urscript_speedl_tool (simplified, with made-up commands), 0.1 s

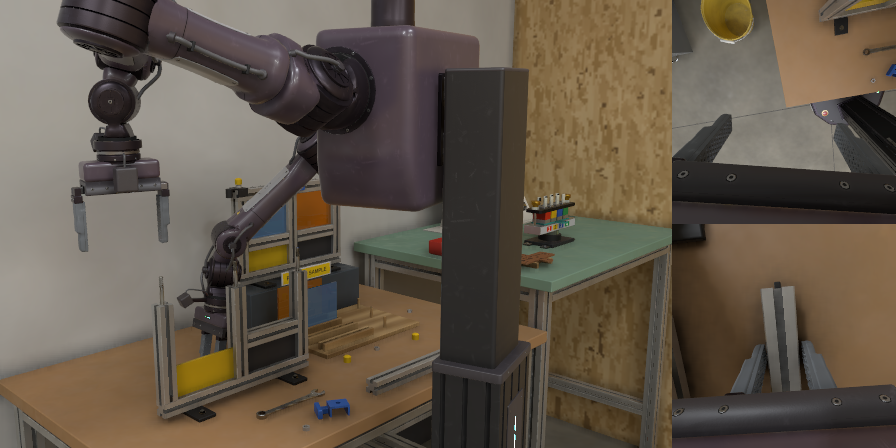R -281 604 1518, -14 98 -15, -71 0 70, 38. L -327 228 1089, 1 100 0, 87 0 50, 110. Base. Camera 1344, 0 19 98, 100 1 0

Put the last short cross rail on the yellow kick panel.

right: speedl(in_tool([0.008, -0.001, -0.002, 0.00, 0.00, 0.00]), a=5)
right: rq_move(254)
left: speedl(in_tool([0.000, 0.000, 0.000, 0.00, 0.00, 0.00]), a=5)
left: rq_move(0)
set_base([0.000, 0.000, 0.00])
